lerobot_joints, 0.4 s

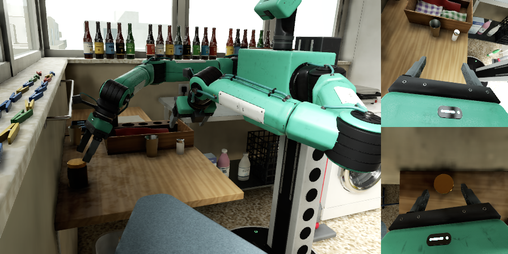R joints 90 10 -95 69 -114 67 -123, 786 13 104, 50 6 -87, 13 -99 1, 80. L joints 78 54 -72 122 109 -60 -30, 474 89 198, -4 -71 -71, -100 6 0, 89. Torso joints 591. Camera 828 925 450, -38 -88 -28, -92 39 3
{"right_j1.pos": 89.6, "right_j2.pos": 10.4, "right_j3.pos": -95.5, "right_j4.pos": 68.5, "right_j5.pos": -113.5, "right_j6.pos": 66.6, "right_j7.pos": -123.3, "right_grip.pos": 73, "left_j1.pos": 77.8, "left_j2.pos": 53.9, "left_j3.pos": -71.9, "left_j4.pos": 122.2, "left_j5.pos": 108.8, "left_j6.pos": -60.3, "left_j7.pos": -30.0, "left_grip.pos": 81, "t1.pos": 591.1}

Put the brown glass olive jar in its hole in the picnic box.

{"right_j1.pos": 86.1, "right_j2.pos": 7.2, "right_j3.pos": -96.5, "right_j4.pos": 60.5, "right_j5.pos": -114.2, "right_j6.pos": 62.4, "right_j7.pos": -126.7, "right_grip.pos": 69, "left_j1.pos": 77.8, "left_j2.pos": 53.9, "left_j3.pos": -71.9, "left_j4.pos": 122.2, "left_j5.pos": 108.8, "left_j6.pos": -60.3, "left_j7.pos": -29.9, "left_grip.pos": 81, "t1.pos": 591.1}
